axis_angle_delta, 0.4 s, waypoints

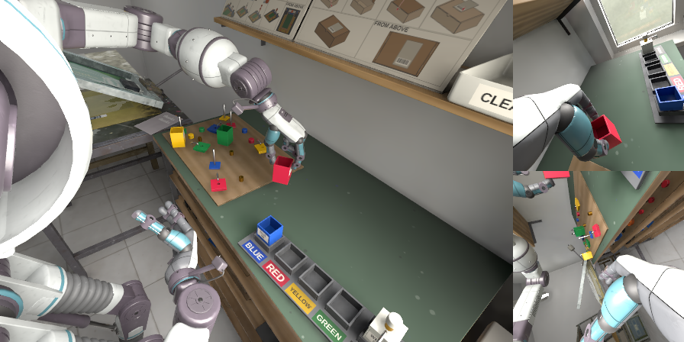R 224 25 907, -29 82 50, 51 57 -64, 119, tips 21 -14 152, 30 130 154, 6 130 155. L 601 5 921, 0 1 -100, -60 80 1, 26, tips 21 -26 153, 22 -89 155, 9 -56 79. Base. Camera 171 -463 1395, 45 63 -63, 83 -56 3

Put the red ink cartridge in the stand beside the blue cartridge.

right position: 0.0 0.0 0.0; thumb: 0.0 0.0 0.0; index: 0.0 0.0 0.0; middle: 0.0 0.0 0.0
left position: -2.8 -4.6 1.1; rotation: -0.02 0.01 -1.00 27.7; gripper: 1.0; thumb: 0.1 -1.6 -0.3; index: 0.2 1.6 -0.3; middle: 0.0 0.0 0.0
base: 0.0 0.0 0.0
